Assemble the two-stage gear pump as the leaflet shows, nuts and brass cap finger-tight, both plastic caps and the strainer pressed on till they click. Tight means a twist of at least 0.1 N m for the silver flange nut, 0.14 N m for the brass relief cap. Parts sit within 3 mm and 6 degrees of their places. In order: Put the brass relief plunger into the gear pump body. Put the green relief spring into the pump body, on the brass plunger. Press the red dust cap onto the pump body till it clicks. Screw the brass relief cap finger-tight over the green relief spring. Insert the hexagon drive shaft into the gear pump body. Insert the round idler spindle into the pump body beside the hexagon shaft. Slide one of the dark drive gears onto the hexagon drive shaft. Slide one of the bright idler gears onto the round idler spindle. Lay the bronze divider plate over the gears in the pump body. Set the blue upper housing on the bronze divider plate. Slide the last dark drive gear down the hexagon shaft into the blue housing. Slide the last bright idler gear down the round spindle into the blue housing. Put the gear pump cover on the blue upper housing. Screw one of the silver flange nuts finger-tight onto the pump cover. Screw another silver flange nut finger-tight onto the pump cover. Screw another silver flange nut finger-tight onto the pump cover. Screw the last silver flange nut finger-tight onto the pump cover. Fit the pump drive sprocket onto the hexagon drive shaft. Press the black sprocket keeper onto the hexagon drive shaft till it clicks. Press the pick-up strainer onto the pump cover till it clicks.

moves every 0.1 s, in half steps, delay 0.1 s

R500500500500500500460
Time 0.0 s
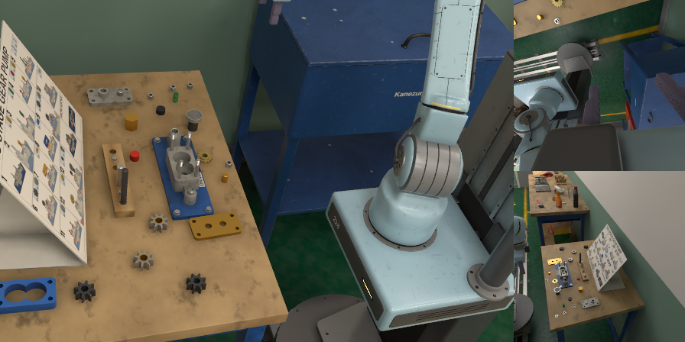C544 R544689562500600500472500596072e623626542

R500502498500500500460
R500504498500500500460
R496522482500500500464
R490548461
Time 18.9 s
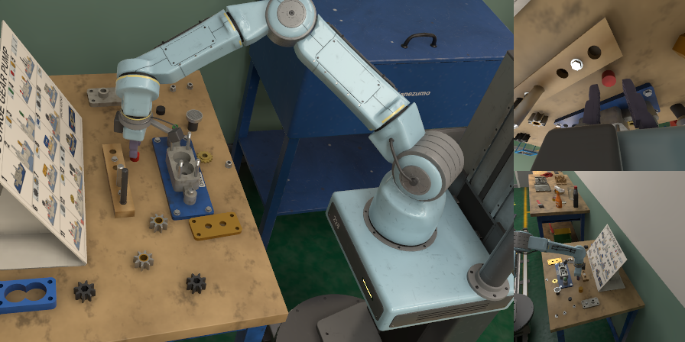C544 R479757516501600500505499600031e549672540

R502512502
R500518502
R500522500
R500520502
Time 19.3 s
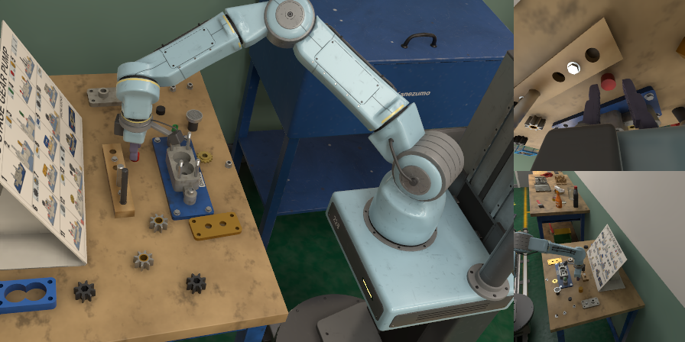C544 R479760516501600500505499600031e549673541

R500514504
R500506504
hold
R500500500500500502469
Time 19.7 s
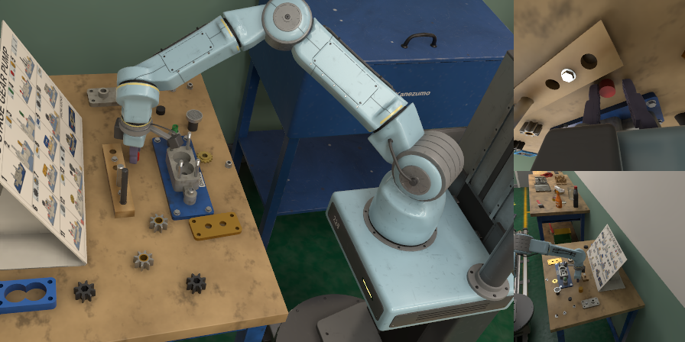C544 R480763517501600501505499600031e548675541

R500500500
hold
hold
hold
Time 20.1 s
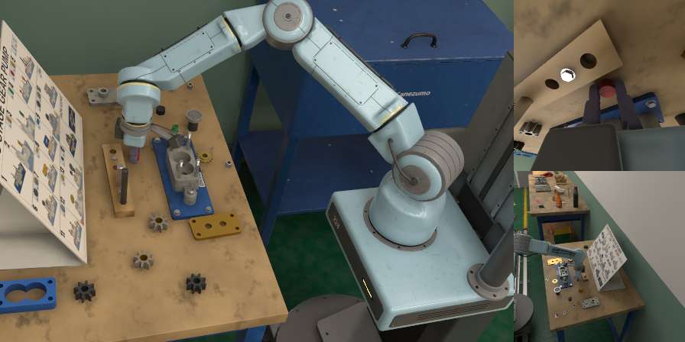C544 R480763517500600500505500600020e549675542

hold
hold
hold
R500482500
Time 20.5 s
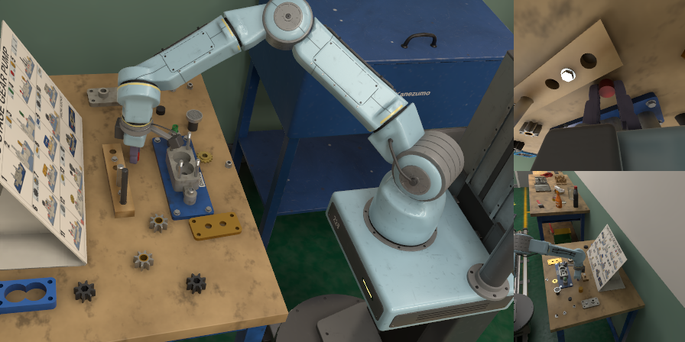C544 R480762517500600500505500600020e549675542

R500462496
R502434482500498500500
R503420464500494498500
R508430436500490498500
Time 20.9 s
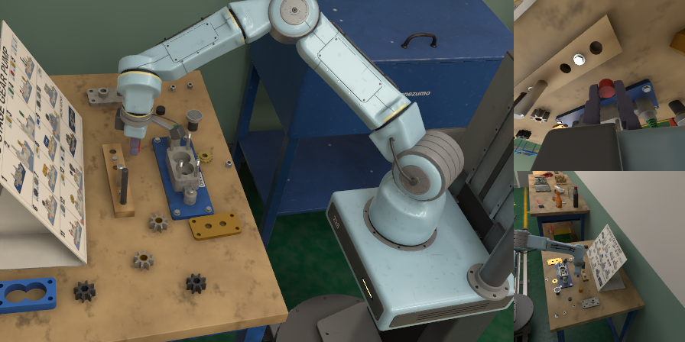C544 R480752515500600500505500600020e550671540

R516456417500486500500
R530480410500482500500e501468464
R546494418500480500500
R564500434500478500500
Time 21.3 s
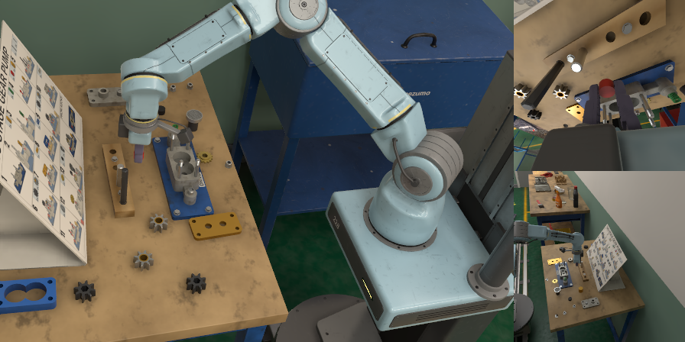C544 R485744497500600501493499600020e551662533

R577500451500478500500
R585498472500480500500
R586500486500484498500
R572500499498488498500
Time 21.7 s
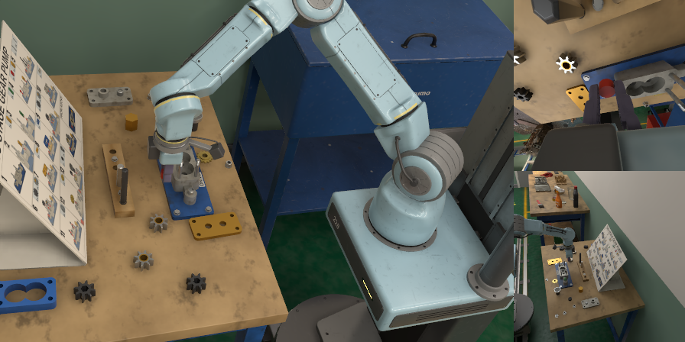C544 R501744488500600501478499597020e556655532

R556500503498490500500
R538504506500494500500
R522508502500496500500
R510524501
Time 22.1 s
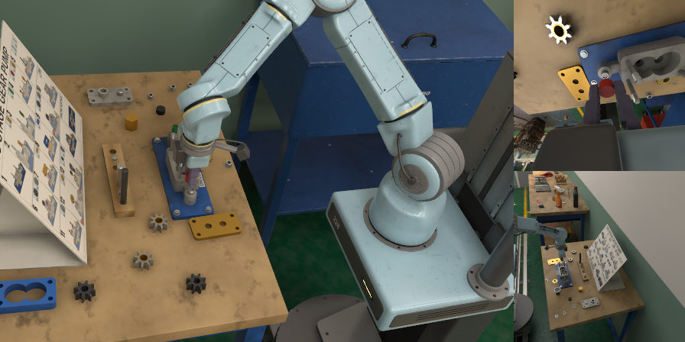C544 R512744488500600500472499596020e563650536

R504534502
R502528502
R500514500
hold
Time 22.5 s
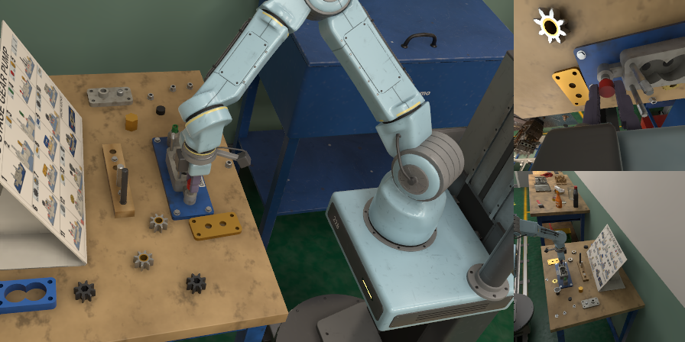C544 R513750489500600500471500596020e561653536

R500502500
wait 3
R500502500
R500506500
R500512500
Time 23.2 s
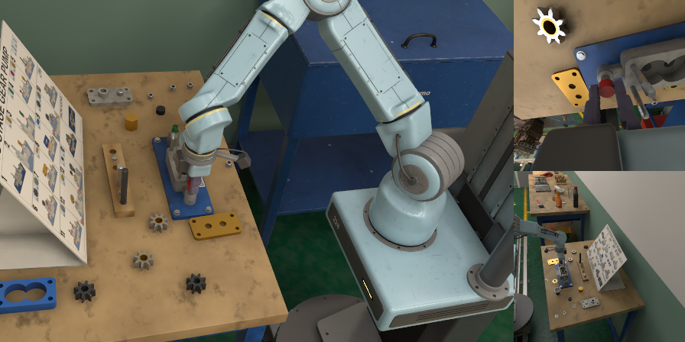C544 R513750489500600500471500596020e561653536

R500516500
R500520500
R500522500
R500514500
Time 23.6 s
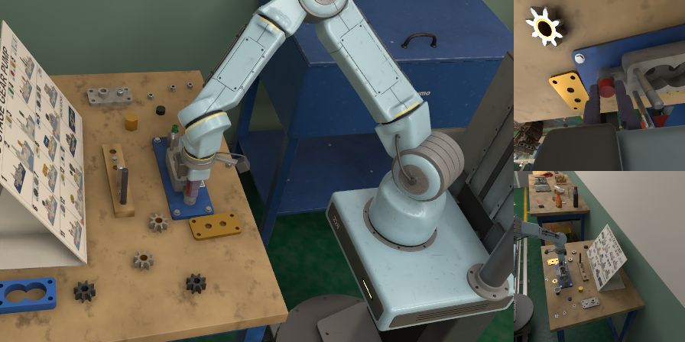C544 R513754489500600500471500596020e559655537

hold
hold
R502504500
R502496500
hold
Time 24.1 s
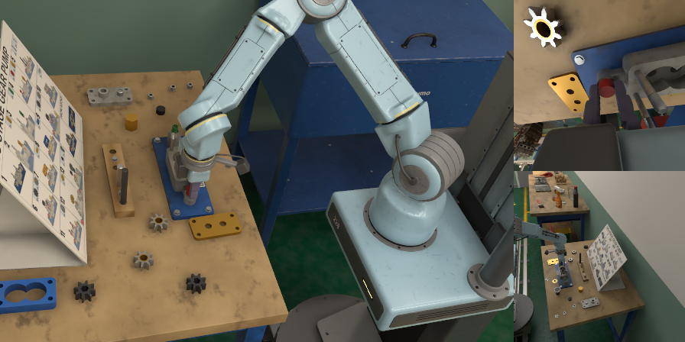C544 R513754488500600500471499596020e559655536

hold
R500496500500500500510
R502496500500500500509
hold
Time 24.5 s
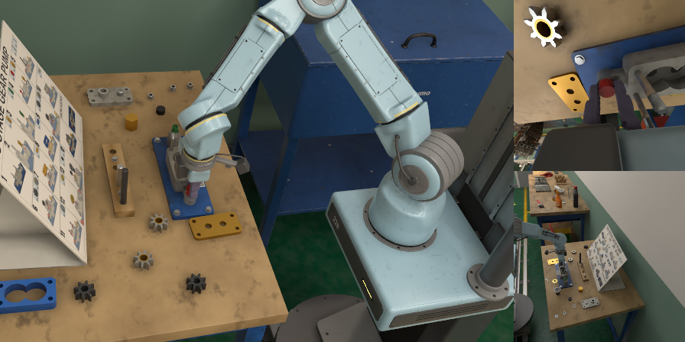C544 R513754488500600500471500596022e559655537

R500498502
hold
hold
R500482500
R500460500
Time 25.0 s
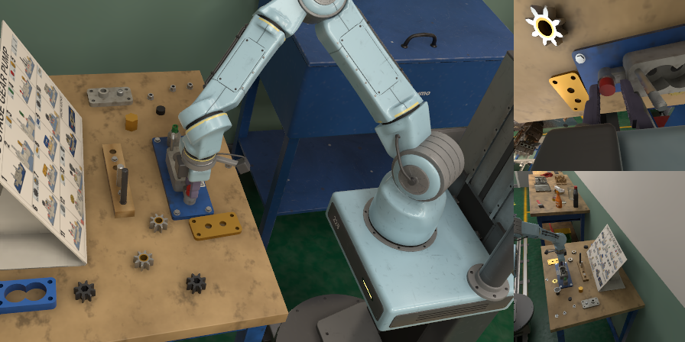C544 R513753488500600500471500596028e559655537

R500434500
R500422500
R498438500
R498462504500496498510
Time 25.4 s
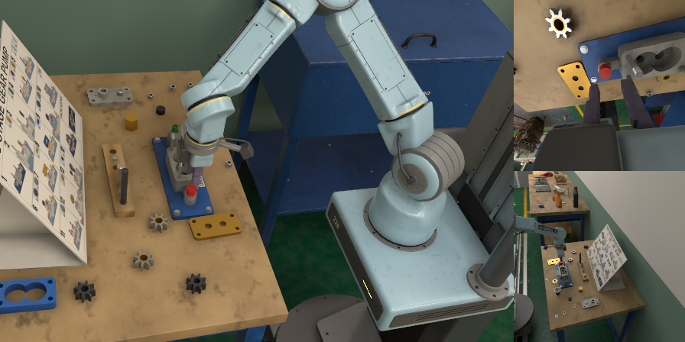C544 R513741488500600500471500596029e565648536

R488484519500484498500
R476496538500470500500
R462502563500456500500e497538550
R450500580500442500500e496552562
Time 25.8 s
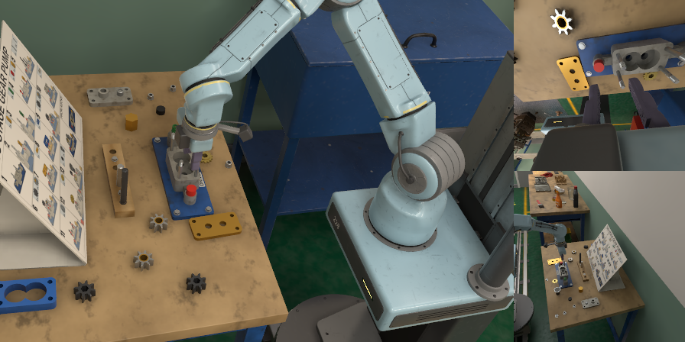C544 R511736492500600500460500592039e567647538

R448500588500438500500
R448502586500436500500
R450502584500436500500
R450502586500436500500
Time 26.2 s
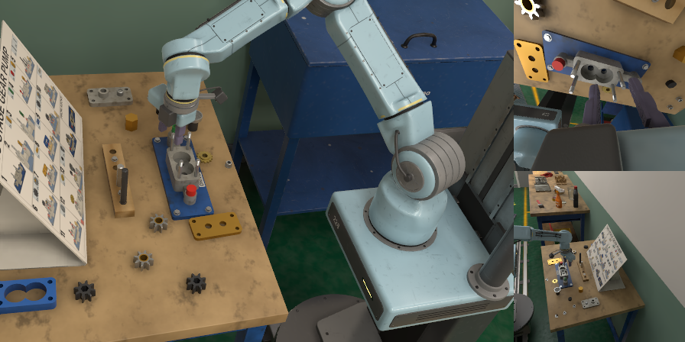C544 R500736510501600500424501566039e566657548

R450500584500436502500
R448508586500436502500
R448524586500436500500
R450544580500438500500
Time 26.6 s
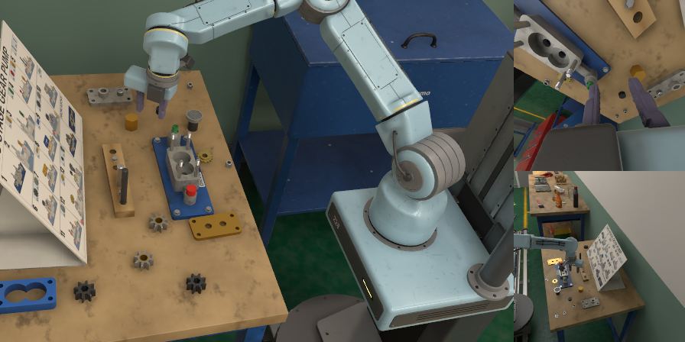C544 R489736529501600500403501524039e564664553

R460564567502450502500
R469568549502462502500
R479554532500474500500
R488534519500484500500
